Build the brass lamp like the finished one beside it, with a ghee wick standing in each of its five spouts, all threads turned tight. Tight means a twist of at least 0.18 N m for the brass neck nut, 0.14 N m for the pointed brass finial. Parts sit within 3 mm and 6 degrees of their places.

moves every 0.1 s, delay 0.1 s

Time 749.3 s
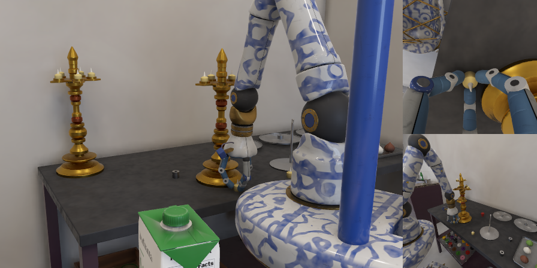C514 R526607533496600506466493594018t500483646i515509646m485508646e546470499

R500498500
R500490500i496498498
R501479499
R503465497500502500500
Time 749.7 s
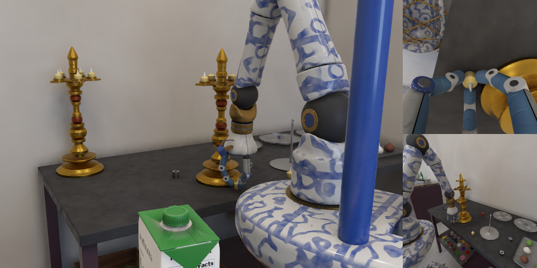C514 R526602533496600506466493594018t500483646i515509646m485508646e548468495

R505453495500503500500
R507444493500503500500
R509438491500504499500
R509435491499505499500
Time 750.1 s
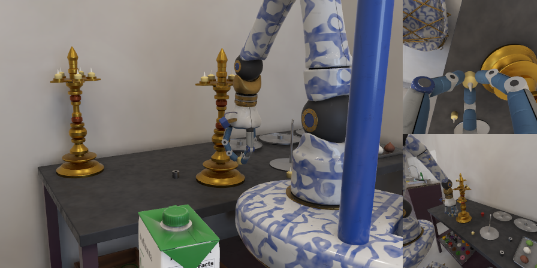C514 R528582531496600507470492595018t500483646i515509646m485508646e556462480

R509435491499505500500
R509436491499504500500
R509435491499504499500
R508435492499505499500e510504469
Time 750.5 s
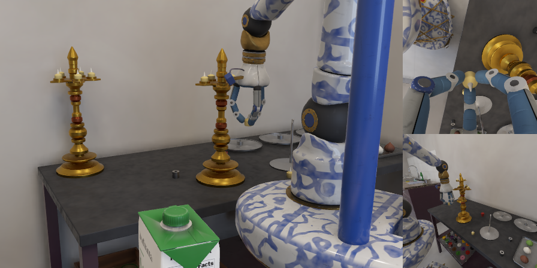C514 R532551526496600507477493597018t500483646i515509646m485508646e569460453

R506437494499505499500
R498446502499505499500
R488458513499505500500
R474474528499504500500
